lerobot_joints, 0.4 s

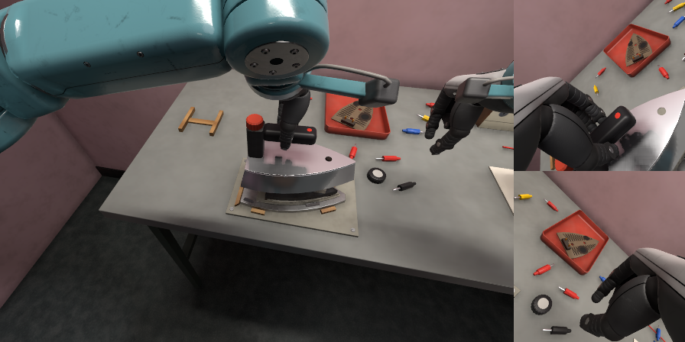R joints 148 76 -118 137 70 -84 77, 468 -323 936, 0 0 -100, 95 -30 0, 10, tips 15 29 125, 16 65 126, 6 43 74. L joints 111 4 -76 104 61 -97 79, 485 -83 956, 0 0 -100, -96 29 0, 19, tips 15 -28 124, 22 -63 125, 4 -63 125. Torso joints 161. Base. Camera 212 -8 1206, 63 -7 -77, -10 -99 0
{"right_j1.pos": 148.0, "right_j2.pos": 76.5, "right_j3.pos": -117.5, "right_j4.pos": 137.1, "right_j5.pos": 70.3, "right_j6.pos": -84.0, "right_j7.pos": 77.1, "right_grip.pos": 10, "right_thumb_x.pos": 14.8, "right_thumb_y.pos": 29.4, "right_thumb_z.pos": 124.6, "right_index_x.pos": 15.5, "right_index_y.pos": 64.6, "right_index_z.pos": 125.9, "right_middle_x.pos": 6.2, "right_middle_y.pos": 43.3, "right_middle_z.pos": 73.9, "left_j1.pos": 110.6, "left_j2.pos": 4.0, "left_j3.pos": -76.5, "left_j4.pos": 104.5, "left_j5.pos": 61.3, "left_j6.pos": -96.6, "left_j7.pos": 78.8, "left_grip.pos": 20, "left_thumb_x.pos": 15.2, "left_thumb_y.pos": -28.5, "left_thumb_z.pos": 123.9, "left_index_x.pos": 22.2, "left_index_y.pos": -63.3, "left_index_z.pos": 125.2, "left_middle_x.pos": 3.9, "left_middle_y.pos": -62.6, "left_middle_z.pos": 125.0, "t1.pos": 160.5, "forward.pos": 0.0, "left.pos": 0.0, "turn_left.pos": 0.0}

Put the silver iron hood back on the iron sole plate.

{"right_j1.pos": 147.9, "right_j2.pos": 76.5, "right_j3.pos": -117.5, "right_j4.pos": 137.1, "right_j5.pos": 70.4, "right_j6.pos": -84.0, "right_j7.pos": 77.1, "right_grip.pos": 10, "right_thumb_x.pos": 14.8, "right_thumb_y.pos": 29.1, "right_thumb_z.pos": 124.6, "right_index_x.pos": 15.4, "right_index_y.pos": 64.6, "right_index_z.pos": 125.9, "right_middle_x.pos": 6.6, "right_middle_y.pos": 43.5, "right_middle_z.pos": 74.0, "left_j1.pos": 109.4, "left_j2.pos": 4.4, "left_j3.pos": -77.8, "left_j4.pos": 105.1, "left_j5.pos": 59.8, "left_j6.pos": -95.2, "left_j7.pos": 77.1, "left_grip.pos": 5, "left_thumb_x.pos": 18.3, "left_thumb_y.pos": -64.5, "left_thumb_z.pos": 107.9, "left_index_x.pos": 20.2, "left_index_y.pos": -43.0, "left_index_z.pos": 117.2, "left_middle_x.pos": 4.8, "left_middle_y.pos": -44.4, "left_middle_z.pos": 116.1, "t1.pos": 160.5, "forward.pos": -0.1, "left.pos": -0.1, "turn_left.pos": 0.0}
